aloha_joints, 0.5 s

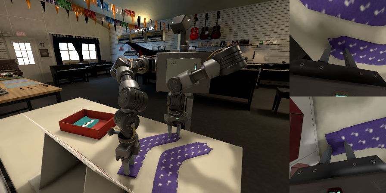R joints 94 8 -126 53 -63 24 53, 662 -201 821, 0 0 -100, -100 8 0, 39. L joints 99 -10 -116 105 -61 1 54, 389 -34 821, 0 -1 -100, 51 -86 1, 40. Torso joints 687. Base. Camera 1067 -31 1254, -92 -23 -30, -23 97 -2
[1.734, -0.172, -2.028, 1.840, -1.058, 0.026, 0.950, 0.36, 1.648, 0.142, -2.199, 0.918, -1.104, 0.421, 0.930, 0.35, 0.687, 0.000, 0.000, 0.000]

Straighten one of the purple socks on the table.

[1.727, -0.174, -2.033, 1.834, -1.057, 0.020, 0.946, 0.36, 1.638, 0.138, -2.202, 0.908, -1.097, 0.420, 0.927, 0.35, 0.687, 0.000, 0.000, 0.000]
